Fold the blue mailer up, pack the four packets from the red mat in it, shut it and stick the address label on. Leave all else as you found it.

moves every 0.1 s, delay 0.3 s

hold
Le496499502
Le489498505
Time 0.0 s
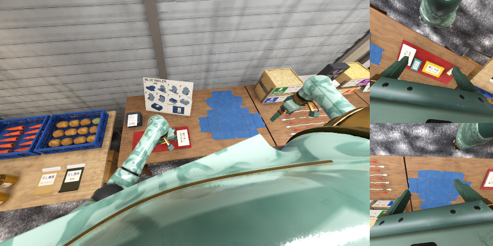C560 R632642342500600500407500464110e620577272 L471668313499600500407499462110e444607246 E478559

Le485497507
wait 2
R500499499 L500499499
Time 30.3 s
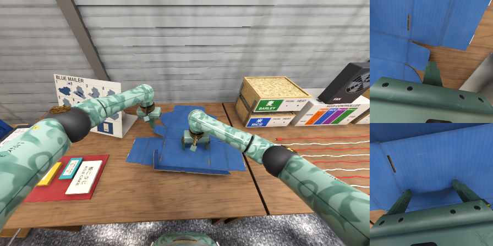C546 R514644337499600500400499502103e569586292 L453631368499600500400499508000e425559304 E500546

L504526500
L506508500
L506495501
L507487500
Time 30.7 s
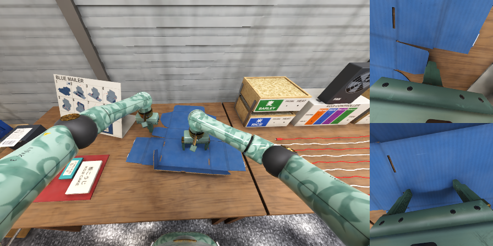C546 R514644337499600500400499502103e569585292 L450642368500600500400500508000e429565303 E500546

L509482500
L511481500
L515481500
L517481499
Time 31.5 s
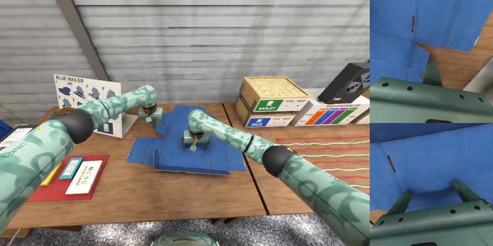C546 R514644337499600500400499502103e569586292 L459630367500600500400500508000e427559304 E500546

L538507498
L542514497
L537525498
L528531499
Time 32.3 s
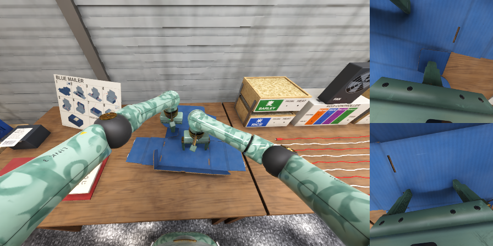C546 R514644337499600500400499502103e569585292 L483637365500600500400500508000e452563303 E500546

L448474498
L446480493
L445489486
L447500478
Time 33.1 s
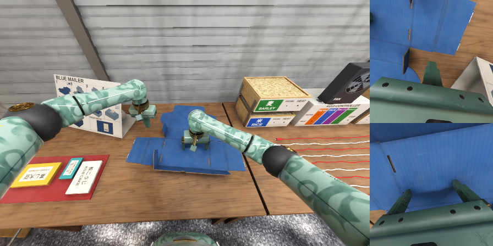C546 R514644337499600500400499502103e569586292 L446622357500600501400500508000e405554299 E500546

L465532475
L477542482
L490537490
L499523496
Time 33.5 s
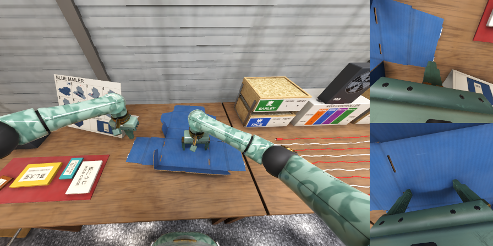C546 R514644337499600500400499502103e569586292 L427632345500600501400500508000e389557287 E500546

L506510499
L510503500
L510502500
hold
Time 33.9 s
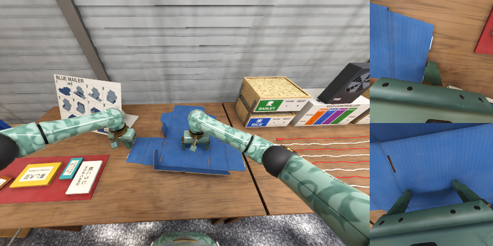C546 R514644337499600500400499502103e569586292 L425643342500600501400499508000e389562286 E500546

hold
L505504501
L504504501
L505500501
L506494501
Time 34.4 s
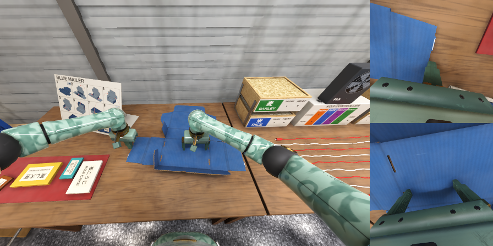C546 R514644337499600500400499502103e570586292 L426643342499600501400499508000e390562286 E500546

L507487501
L509483501
L511482501
L512482501
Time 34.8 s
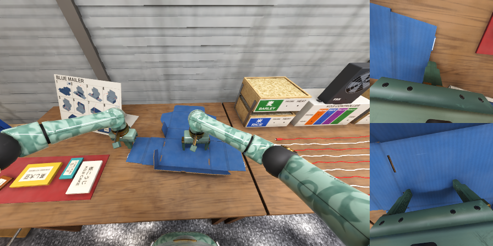C546 R514644337499600500400499502103e570586292 L426641342499600500400499508000e389561286 E500546

L514483501
L515485501
L516486501
L513490501
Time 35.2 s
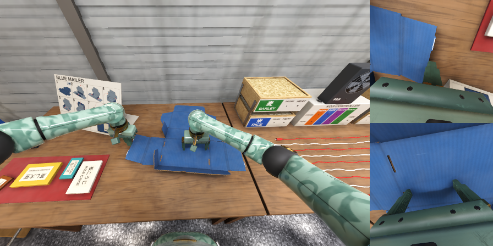C546 R514644337499600500400499502103e570586292 L428634342498600500400498508000e389557287 E500546

L496504502
L480520504
L482534503
L492539501
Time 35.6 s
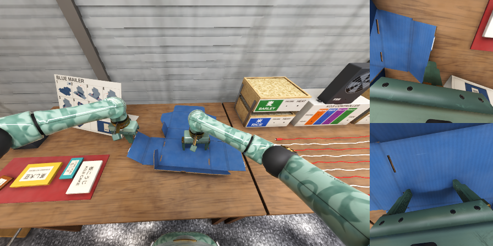C546 R514644337499600500400499502103e569586292 L432629342499600500400499508000e388556287 E500546

L500526500
L501509501
hold
hold
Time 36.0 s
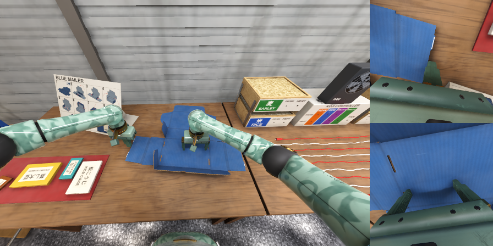C546 R514644337499600500400499502103e569586292 L426642342500600500400500508000e389562286 E500546

L503502501
L505500500
L507494500
L508486500
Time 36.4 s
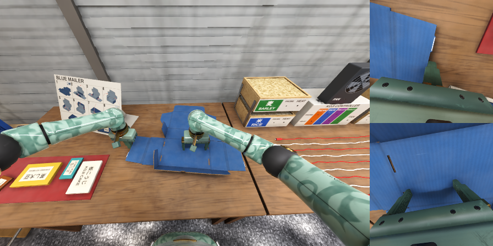C546 R514644337499600500400499502103e569586292 L426643342500600500400500508000e389563286 E500546

L510480500
L512479500
L515480500
L518482500e503488506
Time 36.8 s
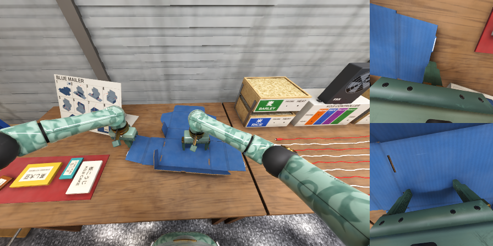C546 R514644337499600500400499502103e570586292 L428638342499600501400499508000e389560286 E500546

L522484499
L524487499
L528494499
L532500498
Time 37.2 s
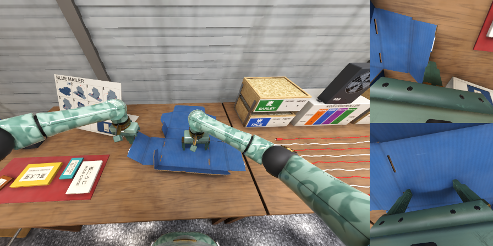C546 R514644337499600500400499502103e570586292 L434629342499600501400499508000e390556289 E500546

L534502498
L529502498
L501499501
L471497503
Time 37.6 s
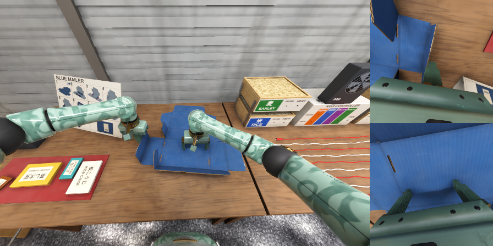C546 R514644337499600500400499502103e569586292 L447628341500600501400500508000e396555293 E500546

L454501504
L453510504
L470524504
L489533502
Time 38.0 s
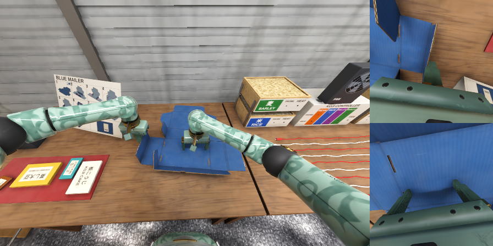C546 R514644337499600500400499502103e569586292 L439628341500600501400500508000e391555290 E500546

L500524501
L501509500
hold
hold
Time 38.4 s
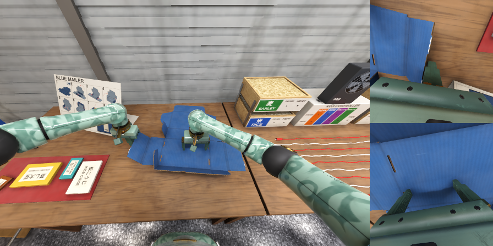C546 R514644337499600500400499502103e569586292 L431638342500600500400500508000e390560287 E500546

L516501500
L531501499
L537500498
L532498498
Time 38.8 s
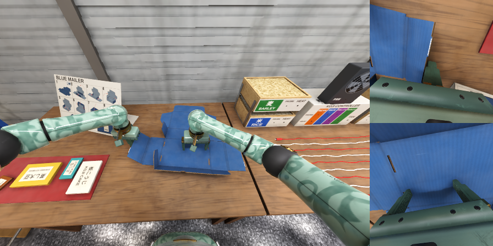C546 R514644337499600500400499502103e570586292 L433639342500600501400500508000e391561288 E500546

L522492499
L513485500
L513479500
L518476499
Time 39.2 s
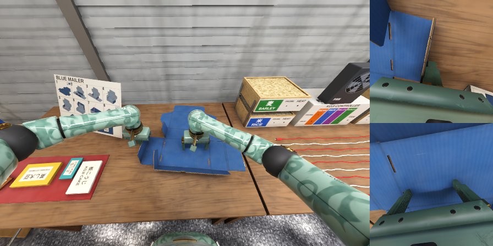C546 R514644337499600500400499502103e569586292 L445637341499600501400499508000e397561292 E500546

L524476499
L527479499
L528484499
L528488498
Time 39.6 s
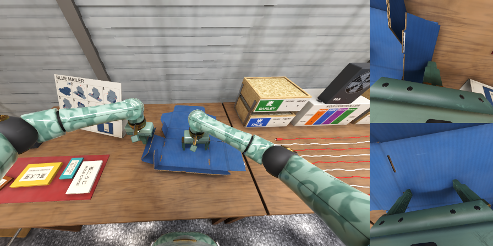C546 R514644337499600500400499502103e570586292 L452627340499600501400499508000e399556295 E500546

L529493498
L527496499
L503498501
L475498503
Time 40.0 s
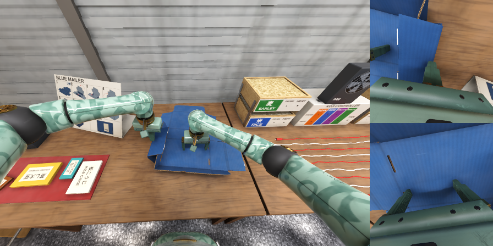C546 R514644337499600500400499502103e569586292 L463621339500600501400500508000e405553299 E500546

L458503504
L454507505
L456507505
L461504504
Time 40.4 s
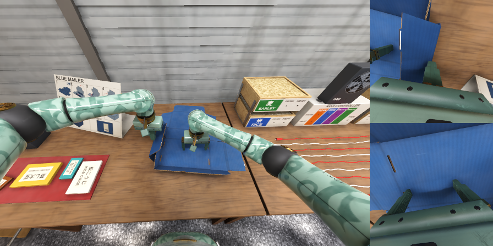C546 R514644337499600500400499502103e569586292 L457620340500600501400500508000e401552297 E500546

L475502502
hold
hold
hold
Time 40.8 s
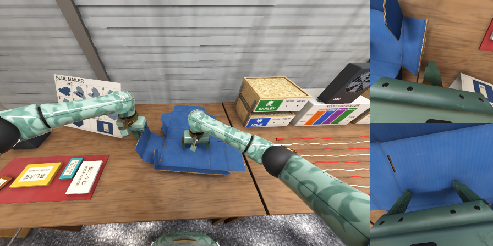C546 R514644337499600500400499502103e570586292 L441622341500600501400500508000e392553290 E500546

R502499498 L503477502
R503485498 L508456503
R506466496 L525457501
R510452493500500500485 L543472499e525480519
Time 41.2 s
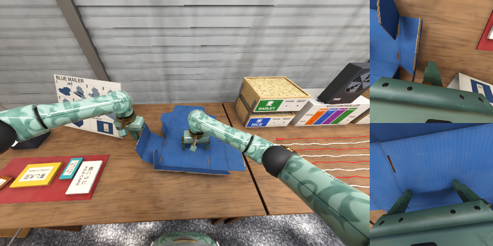C546 R514644336500600500400500501104e570585292 L441619341500600501400500508000e391551290 E500546

R514451489500500500500 L554487498
R517455483500500500462 L558496499499500500532
R520469471 L558501498
R523482459499500500475 L557503497500500500540
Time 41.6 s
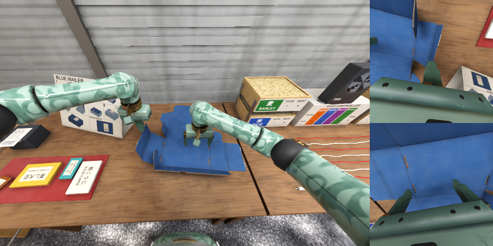C546 R518626334499600501400499501089e577578295 L457605341500600501400500508000e400542297 E500546

R526493453 L550516497501500500537
R526498452499500500475e536499482 L540532498501500499540
R525501451e533501480 L524547499500500499535
R525502451499500500485e532500478 L510555500
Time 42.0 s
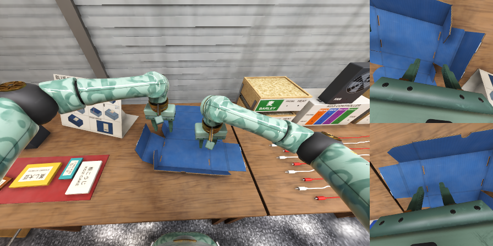C546 R527617319499600501400499501039e592572292 L480608340499600500400499508069e419544305 E500546

R524506452e530502475 L504558499
R523514456 L502556499
R516530474 L501540499
R507541491 L499524500
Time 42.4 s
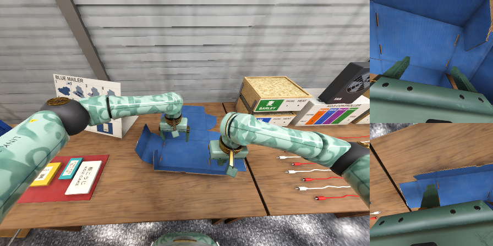C546 R537617298499600501400499501000e606572282 L488630340500600499400500508104e428557304 E500546

R502529499 L498516500
R500510500 L498513500501500500500
hold
R500501501499500500500 L498511500
